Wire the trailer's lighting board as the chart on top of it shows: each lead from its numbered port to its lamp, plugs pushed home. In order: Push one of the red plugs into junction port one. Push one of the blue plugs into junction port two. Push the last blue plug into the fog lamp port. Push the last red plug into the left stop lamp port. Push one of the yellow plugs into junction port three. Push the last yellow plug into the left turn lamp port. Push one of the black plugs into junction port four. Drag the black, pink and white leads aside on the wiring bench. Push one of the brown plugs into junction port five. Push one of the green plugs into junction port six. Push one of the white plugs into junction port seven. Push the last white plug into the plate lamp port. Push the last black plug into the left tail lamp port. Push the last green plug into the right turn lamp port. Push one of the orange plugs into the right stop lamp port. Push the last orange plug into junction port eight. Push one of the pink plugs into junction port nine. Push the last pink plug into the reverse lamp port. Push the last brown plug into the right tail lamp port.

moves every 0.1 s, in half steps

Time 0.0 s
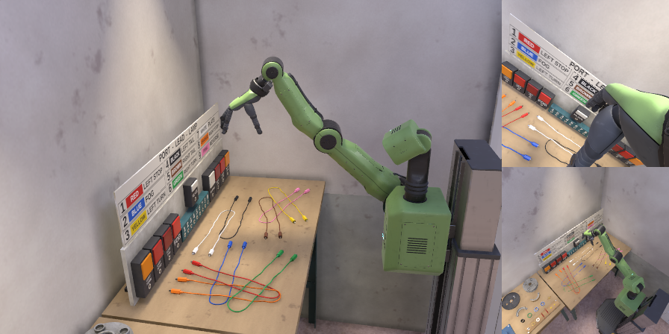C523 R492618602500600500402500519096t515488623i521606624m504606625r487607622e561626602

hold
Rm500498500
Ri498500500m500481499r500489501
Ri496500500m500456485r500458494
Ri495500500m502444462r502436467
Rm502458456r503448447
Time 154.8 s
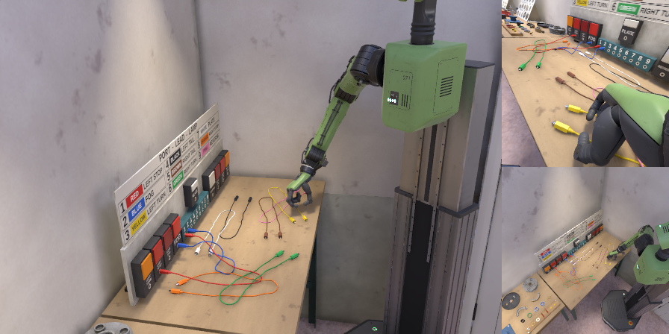C523 R544715648513593465405501468012t517528607i517567608m506543574r490541566e594610694

R508504476502500504500t500503499i500497499r500500499
R511506467504498505500t500502500i500498500r500499500
R511508464506500506500t501504499i501496499m500500499r500500499
R509518468507502507500t500500501i500499500m500500501r500500501
R506526475507504507500t500502499i500497499m500500499r500500499
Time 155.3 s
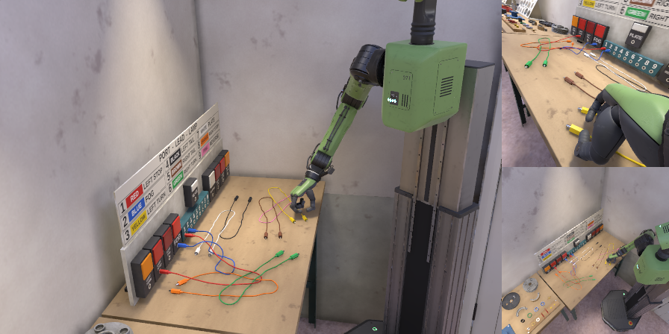C523 R546719640508595469405497468007t518531606i518563607m506543574r490540566e601616690

R501528487507506504500t500499500i500501501m500500501r500500501
R500526496505506503500t500499500i500501501
R501520498502504501500
R502514501502504501500
hold
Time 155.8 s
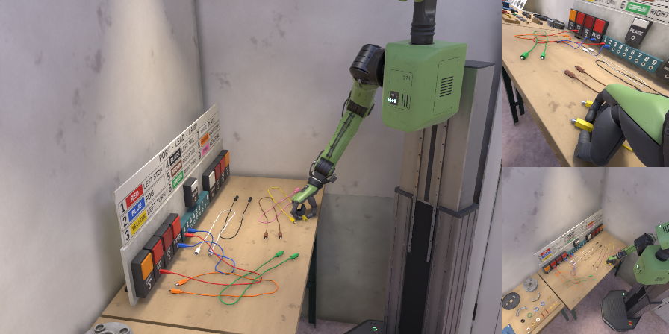C523 R546724639504596472404496473008t518530606i518564608m506543574r490540566e606623685

R500502500
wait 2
R500502500t500504501i500496500
R500504500i500495500
Ri501495500
Rt500503501i501495500
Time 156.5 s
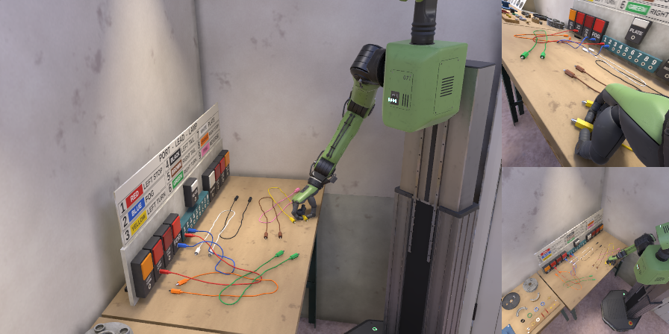C523 R546724639504596472404496473003t518533606i518560608m506543574r490540566e606623685

Rt499499500i500499499
Rt500500499i500497498m500500499r500500499
Rt500504498i501495497m500500497r500500497
Rt500506498i501493497
R499496502i501494497m500500497r500500497
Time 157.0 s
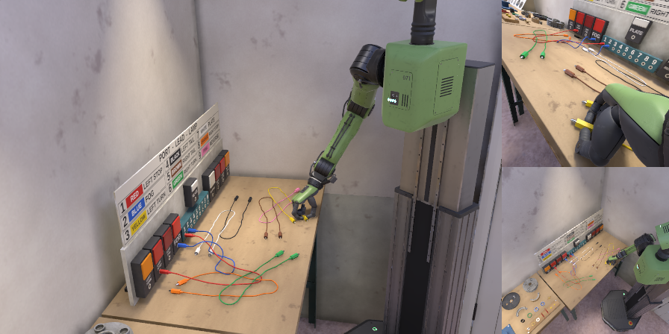C523 R546724638504596472404496473002t518534605i518558607m507543572r490540564e606623685

R499490502498498499500t500507498i501493497m500500497r500500497
R500480500497496498500t500506498i501494498m500500497
R501472498497494498500t501504498i501497499m500500497r500500497
R500466500496490500500t501503498m500500497r500500497
R500466500494488499500i500498499m500500497
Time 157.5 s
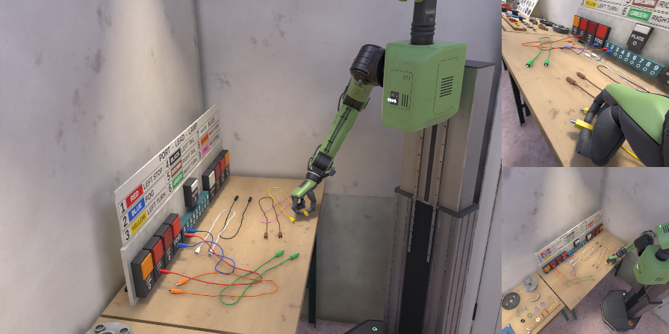C523 R546718639508595470406497467001t518534606i519558608m507543567r490540559e602618689

R500470500494490499500i500497499m500501498r500501498
R500476500495492497500
R500486500497496498500
hold
hold
hold
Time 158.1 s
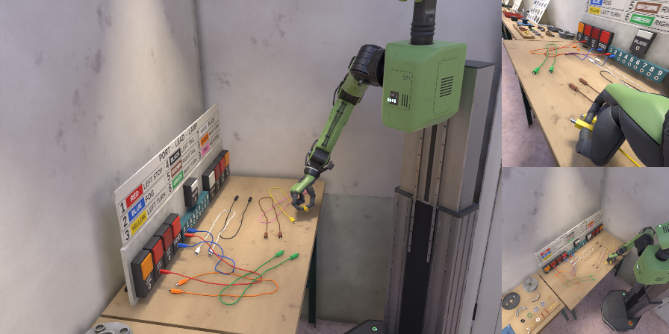C523 R546714639511594467407497462002t518534606i518558608m507544565r490541558e597612693

R486484482498498499500t500505498i501494497r500501500
R470466462496498500500t501508496i502491495
R456450446496498500500t501509496i502490495m500501499r500501499
R448440437496500500500t501510495i502490495m500501498
R444438432496504500500r500501498
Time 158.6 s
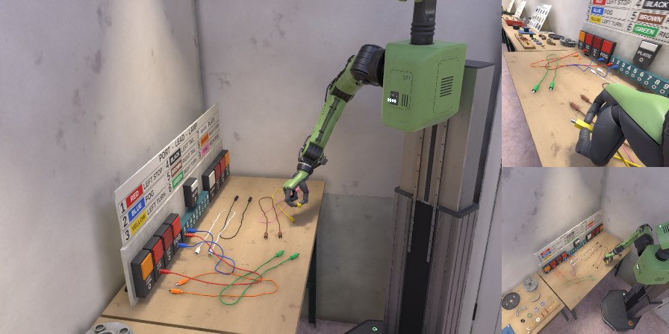C523 R537703628511593464408496462001t518534606i519557608m507545564r490542557e588609694

R441440432494512501500t501513494i502489494
R437442435493526500500t501512494i502490495m500500499
R435446438489540498500t501514492i502488493
R435456445483552497500t502516491i502486492
R437466453480560494500t502518489i502484490
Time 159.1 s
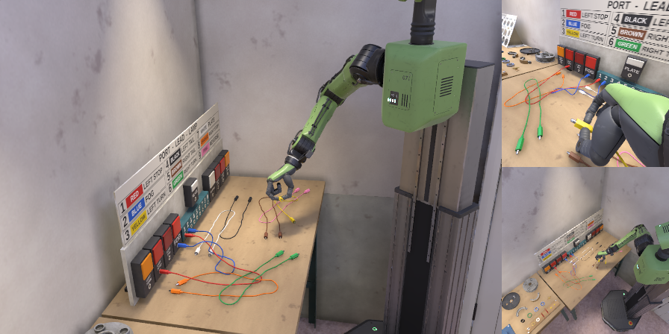C523 R519688610500589454401496491001t518535606i519556608m507545563r490543556e581614690

R443474462479560492500t502520488i503483489
R449480468480556490500t503521486i505481487
R458486476482548491500
R468490480486536491500
R481494488493520496500t502520487i504482488
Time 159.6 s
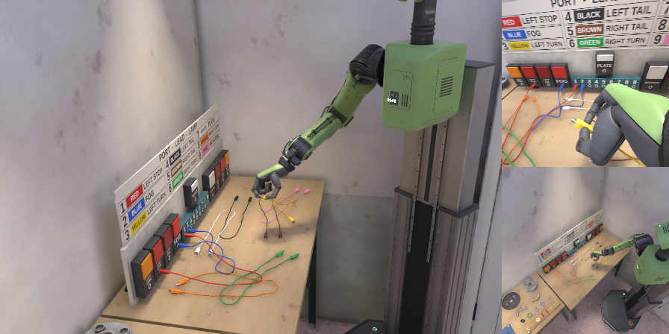C523 R507683602483580443408507538001t518535606i518557608m507545563r490543556e585632677

Rt501515490i503486491m500500499r500500499
Rt501511493i502490494m500501498r500501499
Rt501510494i502491495m500500499r500500499
hold
Rr500500501
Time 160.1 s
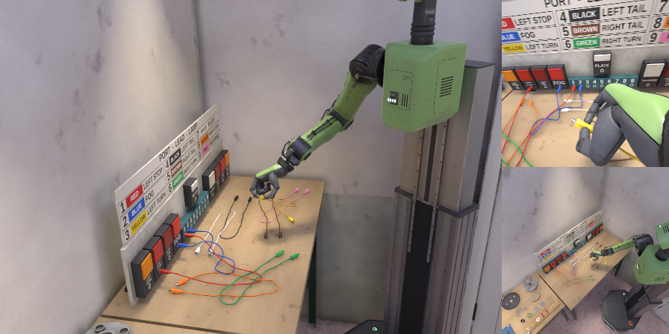C523 R506682602481580443409508540001t518535606i519557608m507545562r490544555e585633676

B500500500
B507500494
B521500482
R497502498 B536499463
B547497447
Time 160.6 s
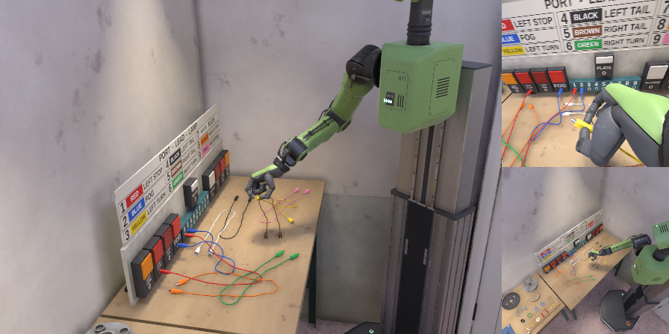C523 R500682601480580443410507543001t518535606i519557608m507545562r490544556e580633673

R494504499 B550496444
B547496449
B536497460
B521497475
R504496500
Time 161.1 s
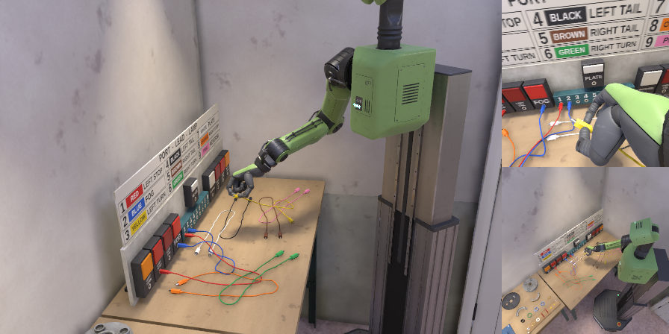C523 R483683608472580447417508555001t518535606i519557608m507545562r490544556e574632669

R506496499
hold
hold
hold
hold
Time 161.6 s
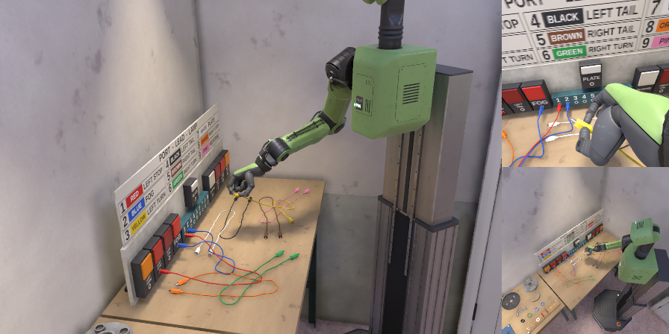C523 R484682609472580447417508556001t518535606i519557608m507545562r490544556e574633668

hold
hold
hold
hold
R489512498494516494500 B500500500
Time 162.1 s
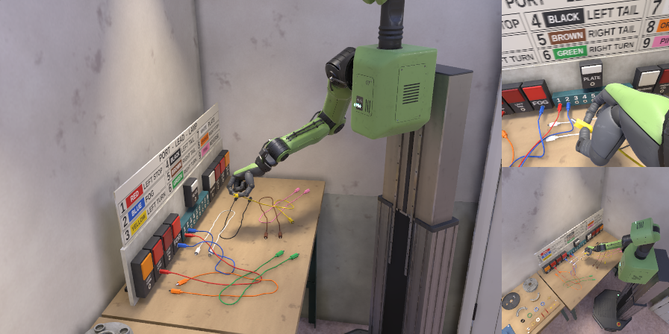C523 R484682609472580447417508556001t518535606i519557608m507545562r490544556e574633668

R479522499489534488500
R472532496483550482500
R463540495482558477500
R457546494482562472500t502511494i501490494m500500501r500499500
R455548493484564469500t502513492i502488492
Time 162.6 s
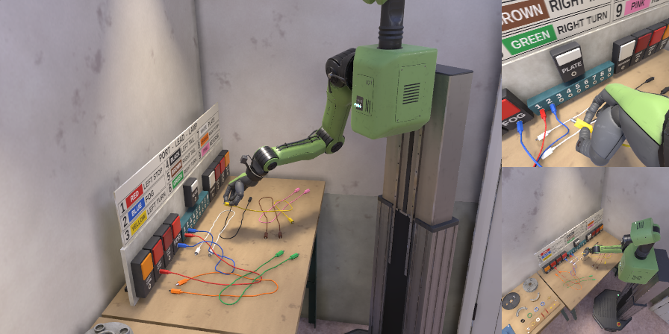C523 R475692608462578451454530583001t519535606i519557608m507545562r490544556e569647649

R453548492488562466500t502515491i502486491
R452550494493558465500t502517489i503484490
R448552496496554465500t502519488i504482488
R443552500500548467500t503521486i504480486
R446544504502532475500
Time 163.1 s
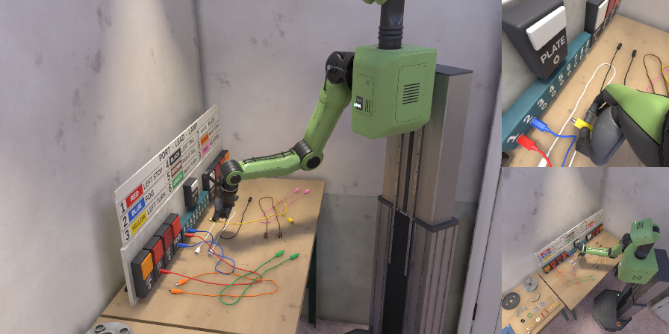C523 R461707606466587465514542590001t519535606i519557608m507545563r490543556e544650624

R451532510501518487500
R461522513501508494500
R469512511
R481504507
Rt502520487i504482487
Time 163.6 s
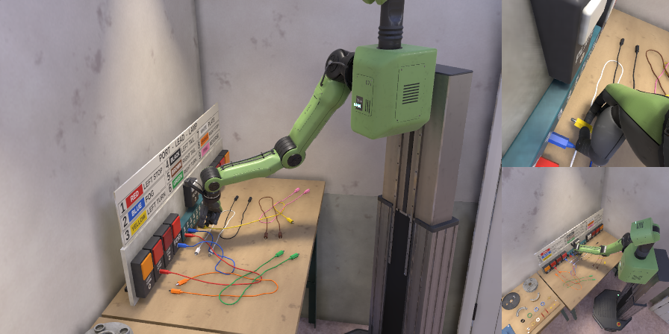C523 R451713608469590468525540588000t519536606i518557608m507545563r490543556e531644617

Rt501516490i503485490m500500499r500501499
Rt501511494i502489494
Rt501509495i502491494
hold
Rm500500501
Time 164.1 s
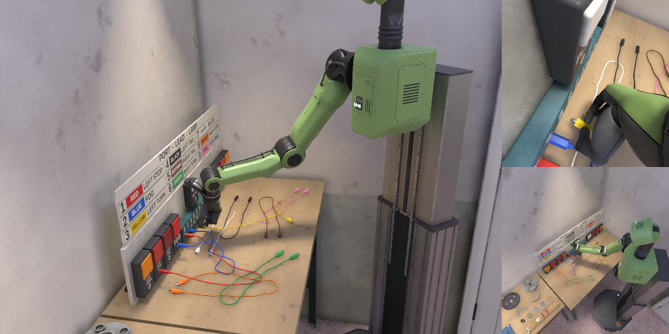C523 R451713608469589468524540588001t519535606i519557609m507545562r490544555e531644617

hold
R500500500500498500500
R493500500501492498500
R485500502502488497500
R482500503501490498500
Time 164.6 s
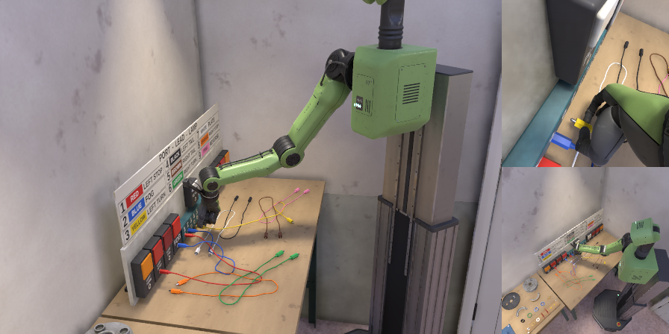C523 R450713609472590467520539590001t519535606i520557608m507545563r490544555e529643617

R483500504
R488498504
R491498504
R492498502t501511494i500489493r500499501
R490496501t502513493i501487492
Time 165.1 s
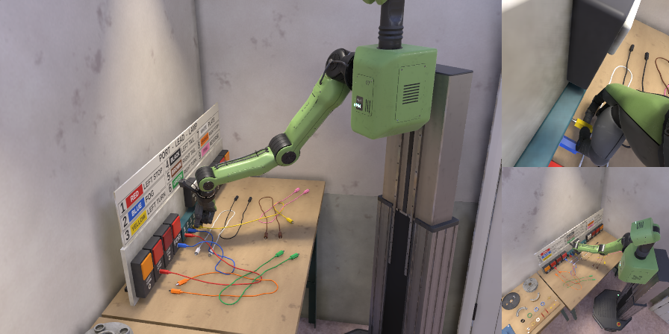C523 R447713609473590466519539590001t518535606i519557608m507545563r490544555e526641616

Rt503515492i503485491
Rt503517490i504483489
Rt503519488i504481487
R494500501t504521487i505480486
hold
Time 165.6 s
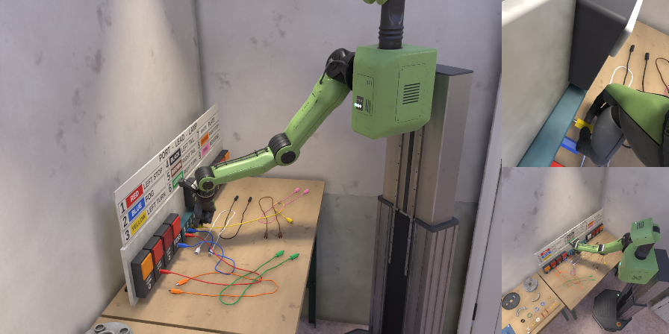C523 R447713609473590466519539590001t518535606i518557608m507545563r490543556e526641616

hold
R490498501
R487498501
R486498500
R483498501
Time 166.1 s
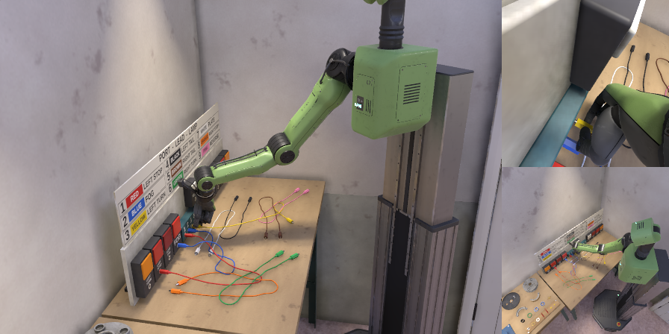C523 R446712609473590466519539590001t518536606i518557609m507545563r490543556e525640615

hold
hold
hold
R484498499499500502500
R481498500
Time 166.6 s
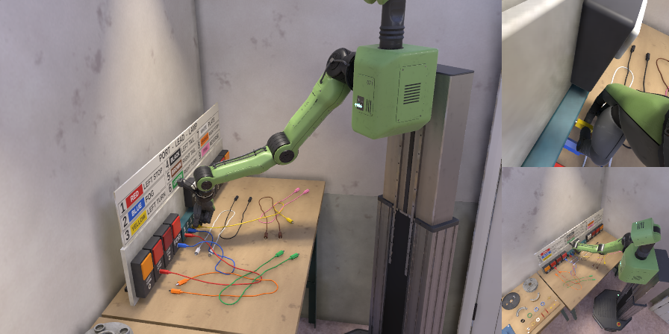C523 R446713610473590466519539590001t518536606i518557609m507545563r490543556e524640615

R478496501
R476496501
R479498499
R479496499t503520487i505479484
hold
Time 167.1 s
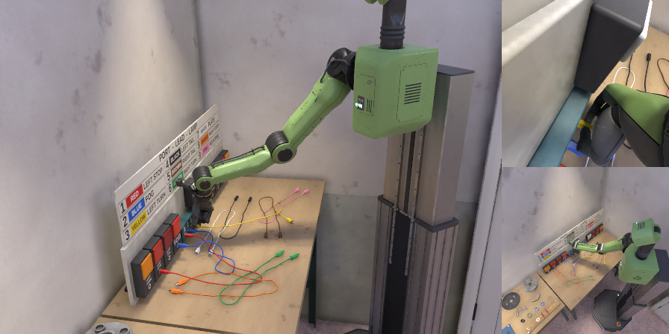C523 R445712610473590466519540590000t517536606i518558609m507545563r490543556e523639614

hold
R479498499
hold
hold
R491498499t503515491i504483489
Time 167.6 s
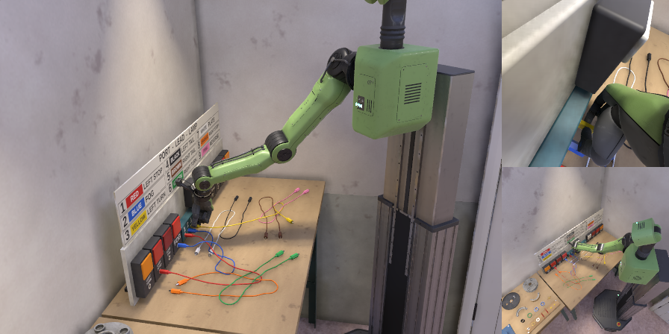C523 R444712610473590466519540590000t516536605i518558609m507545563r490543556e522638614

R498500499t501505497i501494497
R500500500t500499500i500501500
R501498498t500498500i500502500
R506488501501500498500t500497500i500504500
R516476505504500498500t500495500i500504499
